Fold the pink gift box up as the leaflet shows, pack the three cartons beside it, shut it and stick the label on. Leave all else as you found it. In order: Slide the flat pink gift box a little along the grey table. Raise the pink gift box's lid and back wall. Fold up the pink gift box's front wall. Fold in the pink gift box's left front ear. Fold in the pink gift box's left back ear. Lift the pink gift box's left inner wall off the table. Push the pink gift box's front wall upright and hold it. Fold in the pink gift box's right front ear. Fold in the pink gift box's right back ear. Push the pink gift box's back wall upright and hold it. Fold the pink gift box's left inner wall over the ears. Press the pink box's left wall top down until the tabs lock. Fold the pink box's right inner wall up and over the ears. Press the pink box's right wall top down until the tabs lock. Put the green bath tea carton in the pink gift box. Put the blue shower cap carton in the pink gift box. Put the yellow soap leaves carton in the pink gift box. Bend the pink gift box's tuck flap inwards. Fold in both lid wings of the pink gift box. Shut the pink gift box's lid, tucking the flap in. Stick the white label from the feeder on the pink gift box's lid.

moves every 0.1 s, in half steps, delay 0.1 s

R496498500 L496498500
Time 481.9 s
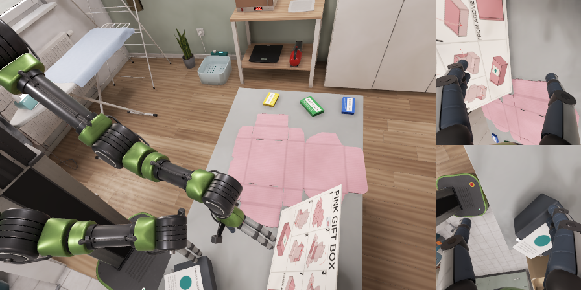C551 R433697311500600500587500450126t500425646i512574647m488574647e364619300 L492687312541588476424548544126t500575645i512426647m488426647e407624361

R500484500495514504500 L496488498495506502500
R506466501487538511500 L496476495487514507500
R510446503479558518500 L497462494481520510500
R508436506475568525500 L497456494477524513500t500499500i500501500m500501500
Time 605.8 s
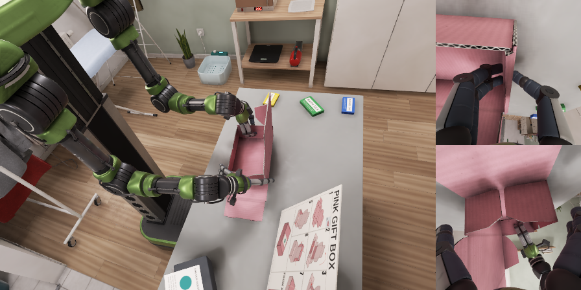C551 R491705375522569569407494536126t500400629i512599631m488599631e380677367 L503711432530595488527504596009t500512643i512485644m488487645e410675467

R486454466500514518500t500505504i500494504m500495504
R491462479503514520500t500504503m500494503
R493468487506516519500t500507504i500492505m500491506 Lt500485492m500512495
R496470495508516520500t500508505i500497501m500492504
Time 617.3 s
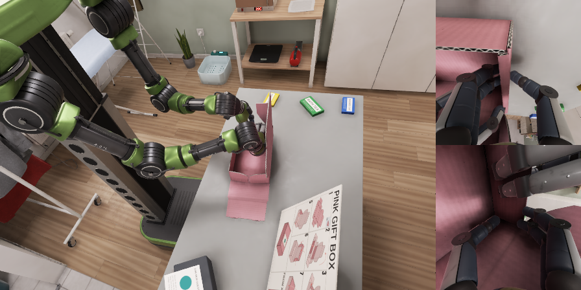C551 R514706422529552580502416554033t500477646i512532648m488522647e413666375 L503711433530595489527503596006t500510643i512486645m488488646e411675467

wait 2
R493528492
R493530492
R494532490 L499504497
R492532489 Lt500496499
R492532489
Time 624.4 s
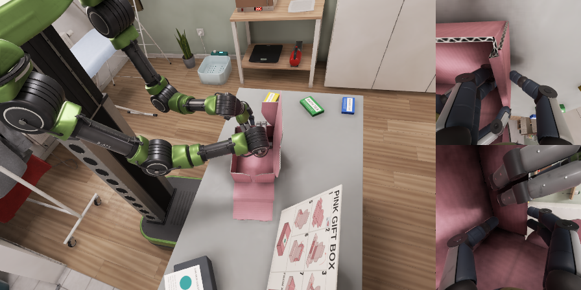C551 R513708424515547587508412546044t500478642i512538646m488539646e420663375 L503712433530595489527503596006t500509643i512485646m488488646e410675467

R496522495t500497501i500488499m500488499
R496526495
hold
R495522497t500502499i500482498m500482498
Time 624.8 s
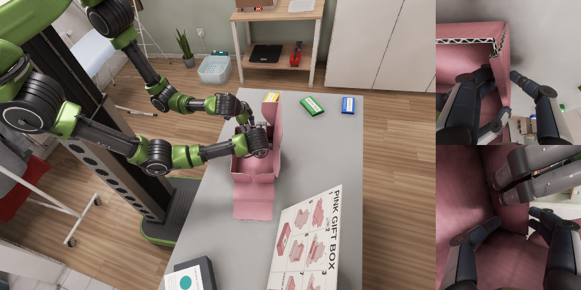C551 R513709424515546587508411546045t500479642i512541646m488541646e420663375 L503712433530595489527503596006t500509643i512485646m488488646e410675467

Rt500507498i500478497m500478497
Ri500477497m500477497
Rt500505498
Rt500502499
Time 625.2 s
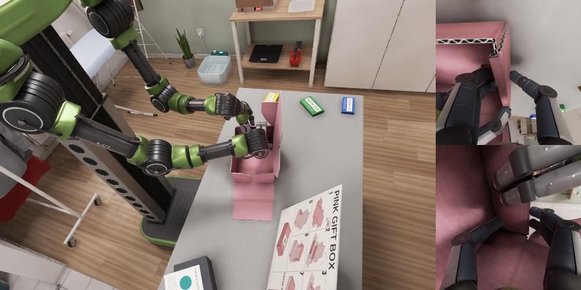C551 R513710424516546587507411545041t500484641i512542646m488542646e420663375 L503712433530595489527503596006t500509643i512485646m488488646e410675467

Rt500499500i500478497m500478497
Rt500498501i500479497m500479497
hold
Ri500480498m500480498
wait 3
Rt500499500
hold
hold
Rt500501499i500479497m500479497
Rt500503499i500478497m500478497
hold
hold
Rt500500501
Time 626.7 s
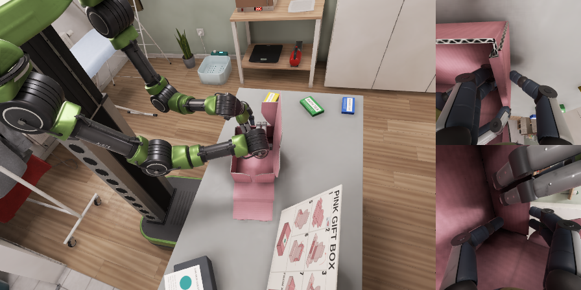C551 R513709424516546587507411545040t500485640i512542646m488542646e420663375 L503712433530595489527503596006t500509643i512485646m488488646e410675467

Rt500498501i500479498m500479498
R495522497t500497501i500480498m500480498
R495524497i500481498m500481498
R496526495t500498501
R496528495t500500499i500479498m500479498
R496528495t500502499i500477497m500477497
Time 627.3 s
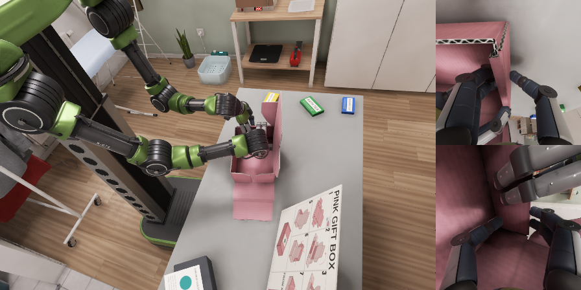C551 R513710424516546588507411545044t500482641i512543646m488543646e420663375 L503712433530595489527503596006t500509643i512485646m488488646e410675467

R495528497t500503499i500476497
R495528497
hold
hold
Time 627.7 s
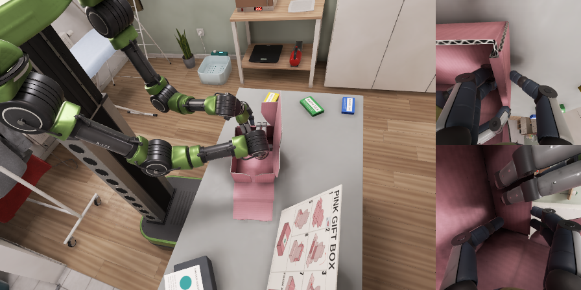C551 R513710424516545588507411545043t500484640i512544646m488544646e420662375 L503712433530595489527503596006t500509643i512485646m488488646e411675467

hold
hold
hold
hold
hold
Li500505498
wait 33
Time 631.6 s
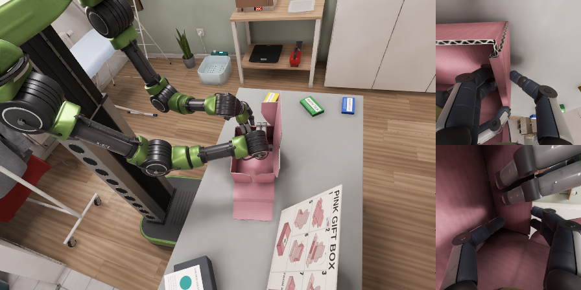C551 R513710424516545588507411545043t500485640i512545646m488544646e420663374 L503712433530595489527503596006t500509643i512485646m488488646e411675467

hold
hold
hold
hold
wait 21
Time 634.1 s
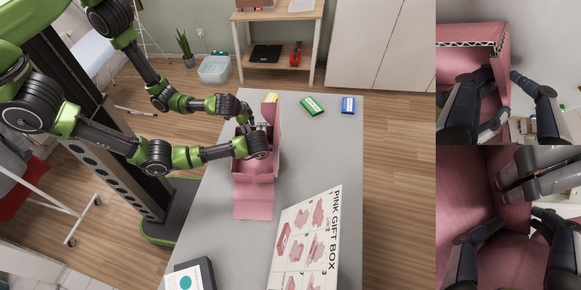C551 R513710423516545588507411545043t500485640i512545646m488544646e420663374 L503712433530595489527503596006t500509643i512485646m488488646e411675467

hold
hold
hold
hold
hold
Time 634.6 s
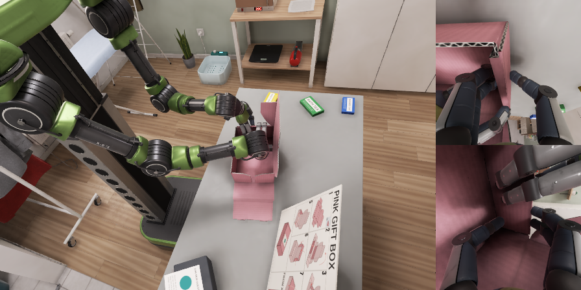C551 R513710423516545588507411545043t500485640i512545646m488544646e420663374 L503712433530595489527503596006t500509643i512485646m488488646e411675467

hold
hold
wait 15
R494528499
R492530498
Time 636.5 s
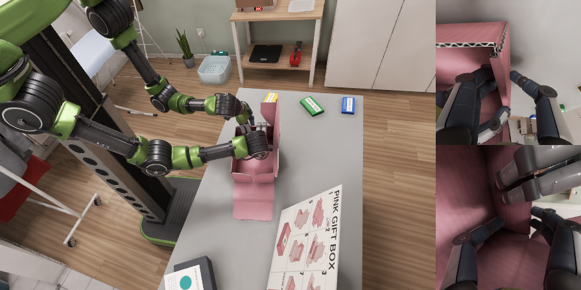C551 R513710423516545588507411545043t500485640i512545646m488544646e420663374 L503712433530595489527503596006t500509643i512485646m488488646e411675467

R492532498
R490534497
R490534497
R490534497m500474497
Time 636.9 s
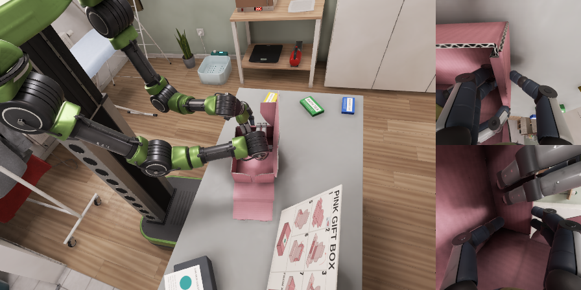C551 R513711423516545588507411544044t500485640i512546646m488545646e420663374 L503712432530595489527503596006t500509643i512485646m488488646e411675467

Rt500497501i500476498m500476498
Rt500493503i500479499m500480499
Rt500489503i500482499m500483499
Rt500486503i500485500m500486500 Lt500499500m500504498
